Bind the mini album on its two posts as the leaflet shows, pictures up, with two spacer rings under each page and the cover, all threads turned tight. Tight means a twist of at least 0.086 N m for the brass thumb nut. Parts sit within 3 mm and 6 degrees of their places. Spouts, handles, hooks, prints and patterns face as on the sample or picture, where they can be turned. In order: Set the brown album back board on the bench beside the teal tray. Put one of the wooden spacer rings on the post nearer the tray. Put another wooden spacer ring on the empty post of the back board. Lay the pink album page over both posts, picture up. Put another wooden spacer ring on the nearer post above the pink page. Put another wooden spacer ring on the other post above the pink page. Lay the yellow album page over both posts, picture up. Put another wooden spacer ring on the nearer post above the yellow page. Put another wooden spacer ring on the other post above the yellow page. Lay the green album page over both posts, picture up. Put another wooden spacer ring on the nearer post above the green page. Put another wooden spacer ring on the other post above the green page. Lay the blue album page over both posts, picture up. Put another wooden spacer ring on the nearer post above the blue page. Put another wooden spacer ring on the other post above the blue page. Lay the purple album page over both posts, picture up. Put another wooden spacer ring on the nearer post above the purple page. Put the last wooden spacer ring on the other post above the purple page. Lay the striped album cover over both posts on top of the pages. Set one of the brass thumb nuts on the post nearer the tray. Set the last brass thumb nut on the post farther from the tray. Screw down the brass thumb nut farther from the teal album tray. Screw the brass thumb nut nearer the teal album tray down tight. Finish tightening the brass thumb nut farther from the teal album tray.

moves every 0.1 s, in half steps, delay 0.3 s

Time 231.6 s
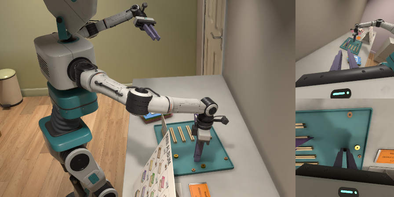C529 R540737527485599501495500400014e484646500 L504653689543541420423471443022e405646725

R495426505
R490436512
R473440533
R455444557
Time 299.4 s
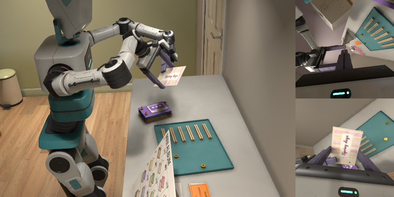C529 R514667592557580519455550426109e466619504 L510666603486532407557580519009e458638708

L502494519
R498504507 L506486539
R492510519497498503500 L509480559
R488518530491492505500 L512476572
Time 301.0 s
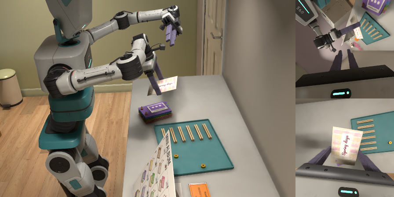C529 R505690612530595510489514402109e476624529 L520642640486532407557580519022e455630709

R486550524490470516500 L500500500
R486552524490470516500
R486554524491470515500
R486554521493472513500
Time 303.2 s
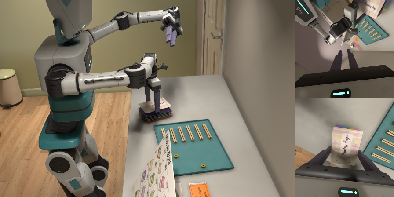C529 R494724622500600500539500408109e479644549 L520644640486532407557580519022e456631709

hold
hold
hold
R501502502
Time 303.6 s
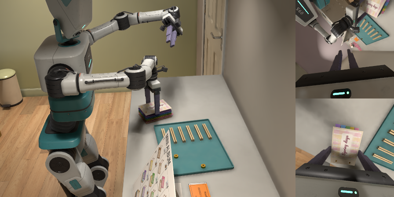C529 R493726622500600500539500408109e479646549 L520644640486532407557580519022e456631709

R501504502
R500504500
R500506500500500500514
hold
hold
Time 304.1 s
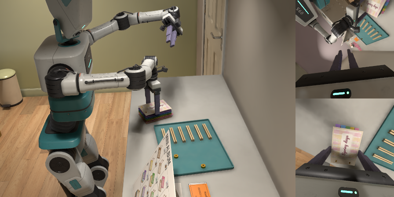C529 R494727622500600500539500408109e479646550 L520644640486532407557580519022e456631709

hold
R500498500
R500484500
R502468499500500500460
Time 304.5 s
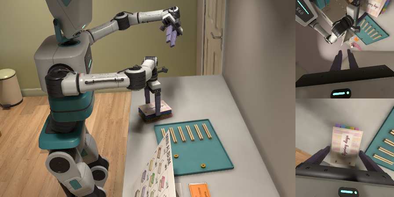C529 R494727622499600500539500408123e479647550 L520644640486532407557580519022e456631709

R502458493500500500460
R505458481500500500460
R515466455500502500500e503472459
R526476427500504500460
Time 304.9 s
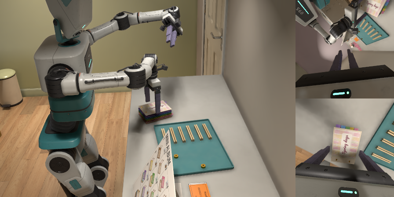C529 R494723622500600500539500408123e479645549 L520644640486532406557580519022e456631709

R530486409498504501460
R532494400498502501463
R531500395500504500500
R530504394
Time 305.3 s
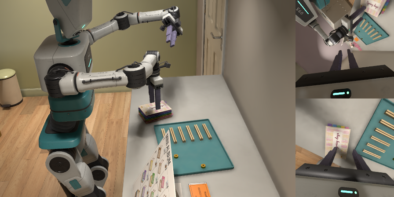C529 R498716610500600500537500407056e479639540 L520644640486532406557580519022e455631709

R530508394498504501500
R530512397498504501500
R528514398
R528516395499504498500
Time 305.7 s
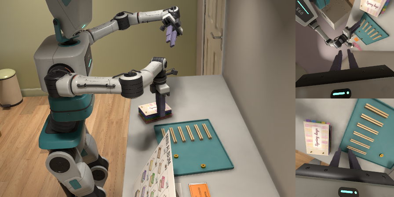C529 R505716587500600501535500406029e477639520 L520644640486532406557580519022e455631709

R527520393
R524522396500504500500
R525526397498504501500e468504451 Le502500499
R523530402
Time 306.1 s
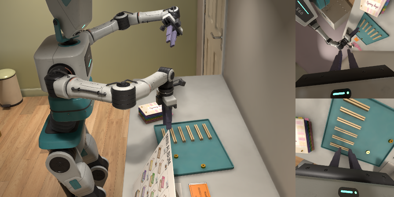C529 R511719564500600500532500405029e470641504 L520644640486532406557580519022e455631709

R519532415499502498500
R513534430499504498500
R511532456
R505526478
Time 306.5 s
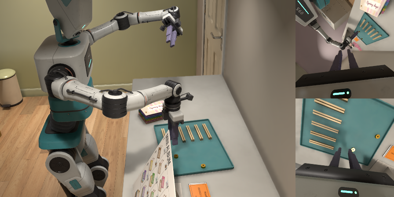C529 R516725542500600500530500405029e463643492 L520644640486532406557580519022e455631709

R502514493500500500500
hold
R500500500
hold
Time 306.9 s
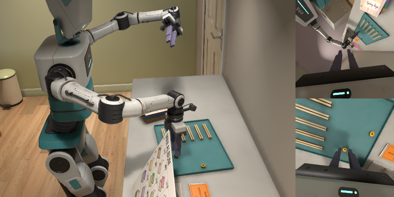C529 R518732533500600500529500404029e460646489 L520644640486532407557580519022e455631709

R500502500
R498512501
R498522501
R500526500
R502522499
R500512500
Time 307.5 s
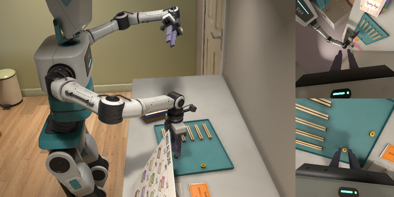C529 R518733533500600500529500404029e460646489 L520644640486532407557580519022e455631709

hold
hold
R500500500500500500471
hold
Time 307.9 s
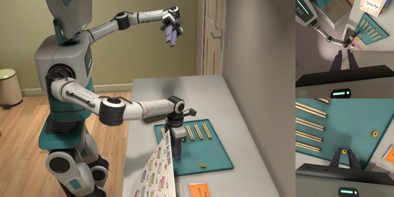C529 R518737533500600500529500404029e460648489 L520644640486532407557580519022e455631709

hold
hold
hold
hold
R500496500
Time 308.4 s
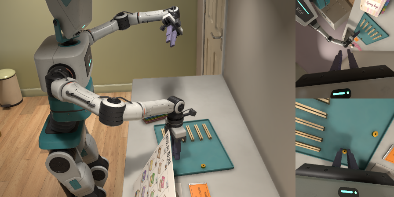C529 R518737533500600500529500404019e460648489 L520644640486532407557580519022e455631709

R500484500
R500470503
R495460517
R489454534
R479454563
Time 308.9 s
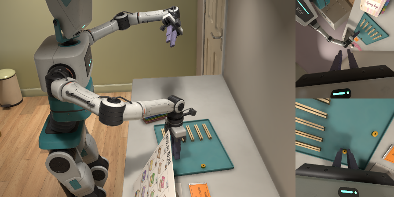C529 R518736533500600500529500404018e460648489 L520644640486532407557580519022e455631709

R471458585500498500500e523476528 Le500500500
R468464595
R465468597
R464474598
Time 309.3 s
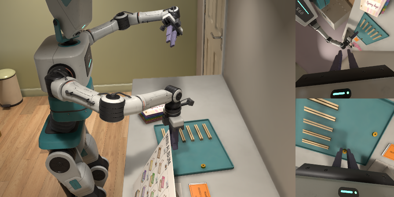C529 R515726541500600500529500404018e461644490 L520644640485532407557580519022e456631709

R462478600501498502500
R462482600
R461484601
R459486599e528488570
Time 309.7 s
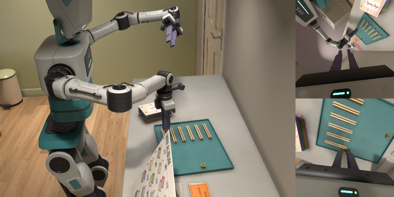C529 R508719562501600500530499404018e468640500 L520644640485532407557580519022e456631709

R458490598e526490577
R458496598500498500500e521494578
R458502595
R462508584
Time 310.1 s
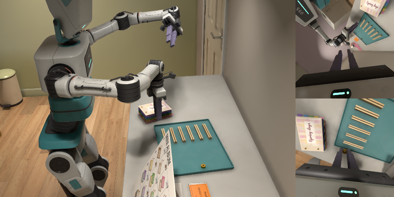C529 R499716584500600500530500405018e475638514 L520644640485532407557580519022e456631709

R468514569
R480520545
R489522522
R496514508
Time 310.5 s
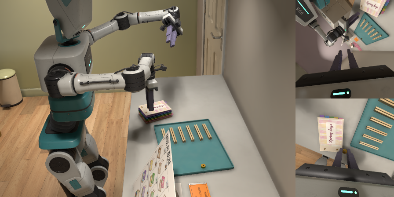C529 R490716605500600499531499405018e479638532 L520644640485532407557580519022e456631709

hold
hold
hold
R496502498
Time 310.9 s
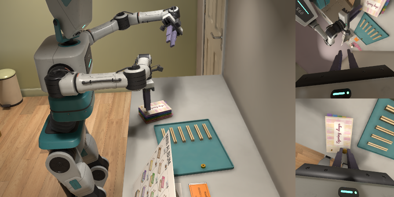C529 R487720611500600500531500405018e479640538 L520644640485532407557580519022e456631709

R492504496
R492506496
R493506498
R494508499
R496510498
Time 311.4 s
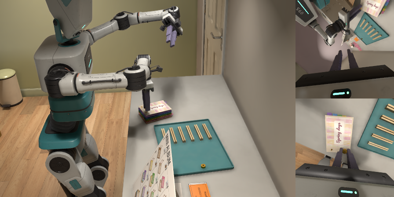C529 R486720611500600500531500405018e479641537 L520644640486532407557580519022e455631709

R497510500
R500510500
hold
R503502500
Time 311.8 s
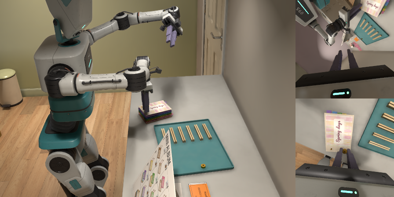C529 R485722610500600500531500405018e479641537 L520644640486532407557580519022e455631709

R501500502
hold
R498500501
hold
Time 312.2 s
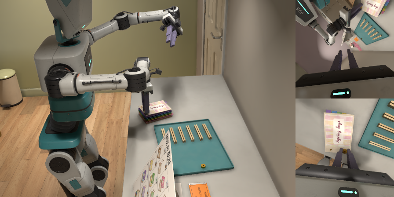C529 R485723611500600499531499405018e479642537 L520644640486532407557580519022e455631709

R499502498
hold
hold
R502500499
R502502499
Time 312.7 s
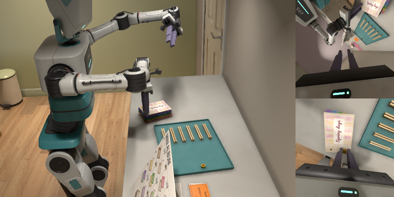C529 R485724610500600500531500405018e479642537 L520644640486532407557580519022e455631709

R500506500
R500508503
R500508503
hold
hold
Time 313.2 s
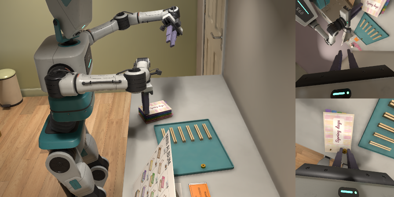C529 R485724610500600500531500405018e479643537 L520644640486532407557580519022e455631709

R500500500
hold
hold
hold
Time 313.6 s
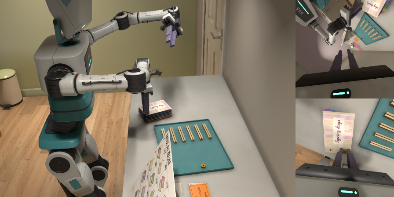C529 R485725611500600500531500405018e479643537 L520644640486532407557580519022e455631709

R500500500500500500511
hold
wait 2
R500496500
R500484500
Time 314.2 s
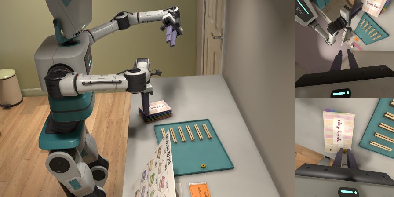C529 R485725611500600500531500405026e479643537 L520644640486532407557580519022e455631709

R503474495
R513470484500504500500
R526472469500512500500
R541478446500520500500
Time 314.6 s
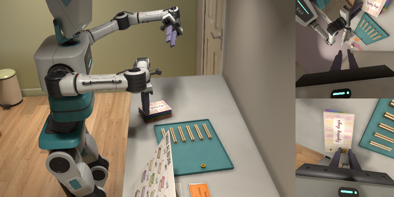C529 R485723611500600500531500405029e479642537 L520644640486532407557580519022e455631709

R552484430500524500500
R558490422500526500500
R560496418500528500500
R560500415500528500500
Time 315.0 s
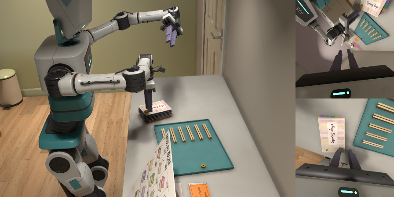C529 R490717604500600500523500403029e479639530 L520644640486532406557580519022e455631709

R559502414500528500500
R558504415500528500500
R556506416500528500500
R555508415499528498500
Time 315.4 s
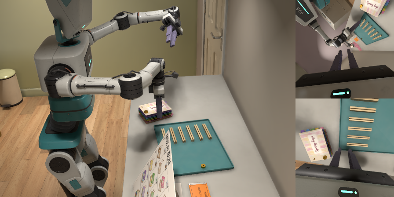C529 R503716586500600500502500400029e476639516 L520644640486532406557580519022e455631709

R553510413497528500500
R553512413498528501500
R553512413500528500500e487500477
R552514412499528498500
